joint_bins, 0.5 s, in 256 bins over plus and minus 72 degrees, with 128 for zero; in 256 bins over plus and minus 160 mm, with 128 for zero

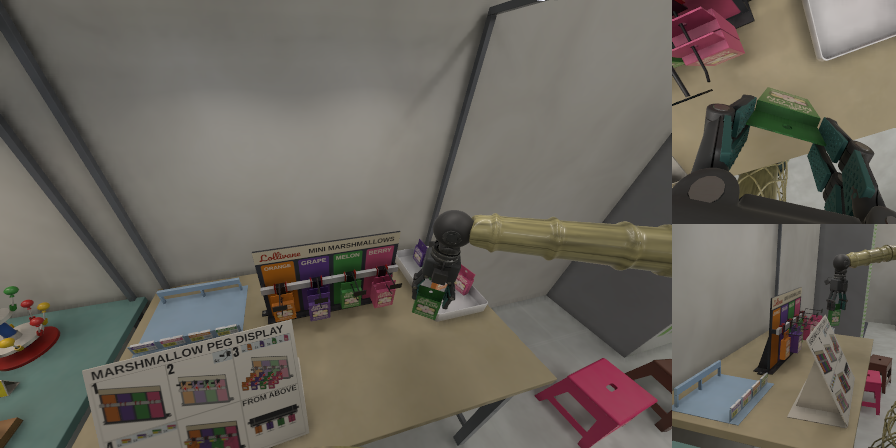R joints 119 63 60 129 -83 -80 85, 567 -275 237, 1 0 -100, -40 -92 0, 69. Torso joints 672. Base. Camera 139 -1 761, 84 0 -55, 0 -100 0

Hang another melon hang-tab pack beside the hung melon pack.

124 107 136 133 132 134 104 152 128 128 128 128
